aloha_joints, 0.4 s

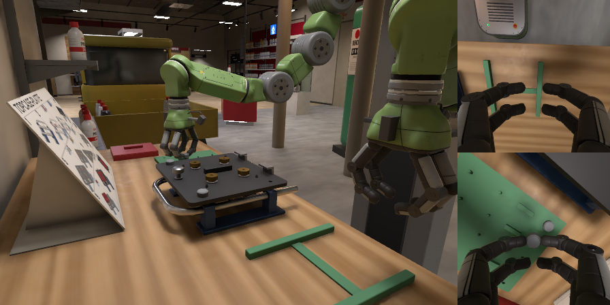R joints 9 19 17 70 131 133 86, 563 -278 45, 1 0 -100, 81 59 1, 18, tips 18 -17 130, 18 17 129, -18 12 127, -18 -13 128. L joints 18 -19 58 78 70 -159 -37, 432 310 113, 0 0 -100, -1 100 0, 24, tips 18 20 131, 18 -20 131, -18 -20 131, -18 20 130. Torso joints 801. Base. Camera 818 536 302, -44 -85 -28, -89 46 0
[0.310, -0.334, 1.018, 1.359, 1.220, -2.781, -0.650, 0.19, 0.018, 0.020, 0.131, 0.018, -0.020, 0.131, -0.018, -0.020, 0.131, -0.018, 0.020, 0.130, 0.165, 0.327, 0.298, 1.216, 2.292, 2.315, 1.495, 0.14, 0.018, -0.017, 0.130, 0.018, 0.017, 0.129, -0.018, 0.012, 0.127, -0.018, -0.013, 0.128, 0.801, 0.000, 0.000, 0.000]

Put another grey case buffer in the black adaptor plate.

[0.310, -0.333, 1.017, 1.359, 1.219, -2.780, -0.651, 0.19, 0.018, 0.021, 0.130, 0.018, -0.020, 0.131, -0.018, -0.021, 0.130, -0.018, 0.021, 0.130, 0.045, 0.089, 0.520, 1.384, 2.042, 2.645, 1.364, 0.02, 0.018, -0.011, 0.127, 0.018, 0.008, 0.126, -0.018, 0.008, 0.126, -0.018, -0.008, 0.127, 0.801, 0.000, 0.000, 0.000]
